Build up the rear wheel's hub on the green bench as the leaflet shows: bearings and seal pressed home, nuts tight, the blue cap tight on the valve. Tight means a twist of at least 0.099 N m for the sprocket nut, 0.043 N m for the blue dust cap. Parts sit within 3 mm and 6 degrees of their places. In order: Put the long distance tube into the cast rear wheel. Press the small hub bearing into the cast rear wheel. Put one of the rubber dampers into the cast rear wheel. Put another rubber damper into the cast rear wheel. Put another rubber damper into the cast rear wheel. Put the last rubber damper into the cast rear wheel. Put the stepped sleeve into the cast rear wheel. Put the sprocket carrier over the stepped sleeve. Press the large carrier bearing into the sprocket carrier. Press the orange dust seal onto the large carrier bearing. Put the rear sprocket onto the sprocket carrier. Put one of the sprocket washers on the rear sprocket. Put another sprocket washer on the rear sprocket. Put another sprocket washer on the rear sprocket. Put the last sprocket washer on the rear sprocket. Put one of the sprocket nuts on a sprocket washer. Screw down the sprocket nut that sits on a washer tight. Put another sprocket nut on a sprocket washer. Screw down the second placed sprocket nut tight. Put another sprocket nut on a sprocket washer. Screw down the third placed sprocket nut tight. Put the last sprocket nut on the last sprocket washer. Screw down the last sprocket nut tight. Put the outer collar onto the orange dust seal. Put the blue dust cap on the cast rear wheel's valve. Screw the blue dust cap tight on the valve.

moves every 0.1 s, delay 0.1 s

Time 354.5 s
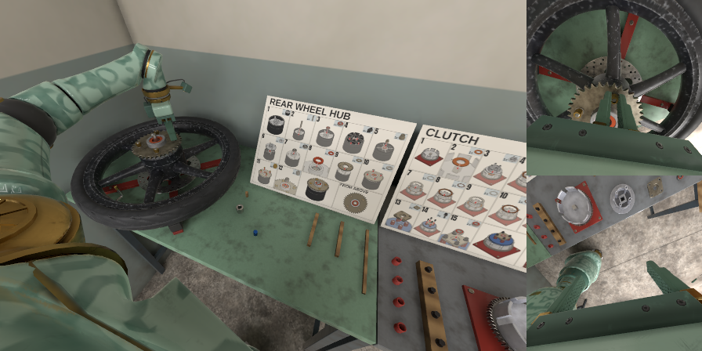C544 R629555211500600500582500443110e585490154 L427597392500600500535500406012e398548325 E535545

L500500500499557499500
L500500500500557500500
L500500500500553500500
L500500500500533500500
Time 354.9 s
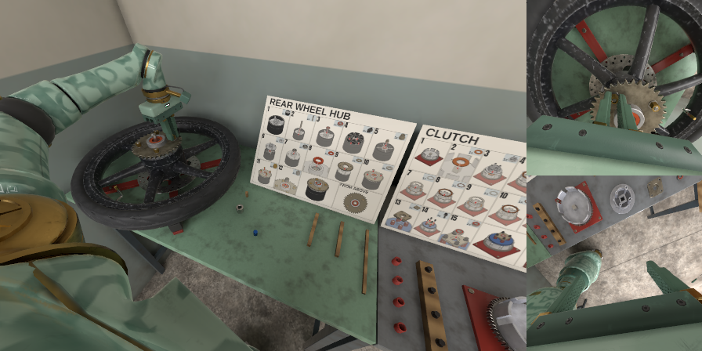C544 R629555211500600500582500443110e585490154 L427597392500600500451500413012e397547325 E535545

L500500500500511500500
hold
hold
L500499500500500500510
L500499500500500500507
